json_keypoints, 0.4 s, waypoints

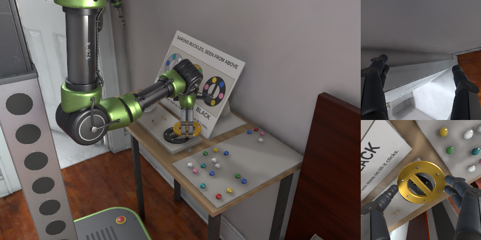R 376 -95 72, 0 -2 -100, -48 -88 2, 95, tips 0 -56 145, 12 56 147, -12 56 146. L 452 762 259, 41 63 -66, -16 -66 -73, 126, tips 0 75 145, 12 -74 147, -12 -74 147. Base. Camera -102 -991 749, 38 75 -54, 89 -45 -1
{"right": {"points": [376.9, -93.3, 192.1, 403.9, -45.1, 71.2, 348.8, -145.5, 73.1], "thumb": [0.0, -55.7, 145.4], "index": [11.5, 56.1, 146.6], "middle": [-11.5, 55.8, 146.5]}, "left": {"points": [401.7, 686.4, 338.6, 439.7, 713.1, 206.0, 463.3, 810.0, 312.7], "thumb": [0.0, 75.2, 145.4], "index": [11.5, -74.1, 146.5], "middle": [-11.5, -74.1, 146.5]}, "base": [0.0, 0.0, 0.000]}

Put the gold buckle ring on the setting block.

{"right": {"points": [353.6, 17.0, 190.9, 378.0, 60.5, 70.9, 330.1, -26.8, 70.9], "thumb": [0.0, -48.0, 146.1], "index": [11.5, 50.2, 147.3], "middle": [-11.5, 50.6, 147.1]}, "left": {"points": [401.7, 686.4, 338.6, 439.7, 713.1, 206.0, 463.3, 810.0, 312.8]}, "base": [-0.2, -0.2, 0.000]}
